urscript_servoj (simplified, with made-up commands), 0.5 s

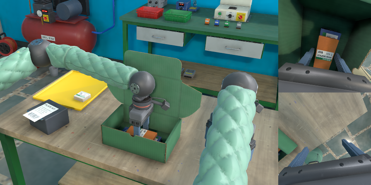R joints 126 62 -113 92 106 -99 28, 769 -513 156, 0 0 -100, 0 -100 0, 110. L joints 104 11 -94 89 103 -89 12, 747 -176 42, 0 0 -100, -91 -42 0, 67. Torso joints 459. Base. Camera 172 -826 707, 57 66 -49, 76 -65 1
right: servoj([2.2035, 1.0869, -1.9694, 1.6076, 1.8529, -1.7250, 0.4851])
right: rq_move(0)
left: servoj([1.8166, 0.1902, -1.6390, 1.5516, 1.8048, -1.5476, 0.2154])
left: rq_move(99)
set_torso([0.459])
set_base([0.000, 0.000, 0.0000])

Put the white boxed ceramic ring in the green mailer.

left: servoj([1.8408, 0.1971, -1.6113, 1.5465, 1.8272, -1.5826, 0.2104])
